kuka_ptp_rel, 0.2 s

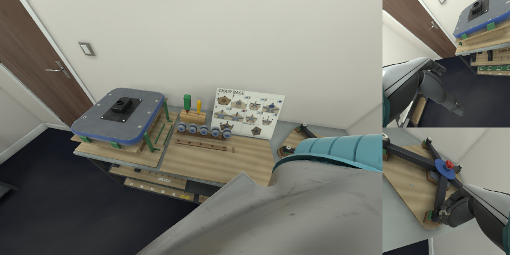R joints -50 15 70 70 56 -35 3, -152 -709 87, 1 0 -100, 9 -100 0, 13, tips 15 32 124, 21 59 126, 4 60 125. L joints -8 54 30 129 58 -89 17, 366 422 349, 0 0 -100, -100 0 0, 96, tips 15 12 123, 21 -106 124, 4 -106 125. Torso joints 444. Base. Head -34 48. Camera 95 -44 719, 55 -37 -74, -56 -83 0

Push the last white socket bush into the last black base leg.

R: GRIP(11.1)
R: SET_thumb({thumb_x -2.0, thumb_y -14.1, thumb_z 3.1})
R: SET_index({index_x 0.2, index_y 9.1, index_z 2.1})
R: SET_middle({middle_x 0.0, middle_y 5.0, middle_z 1.1})
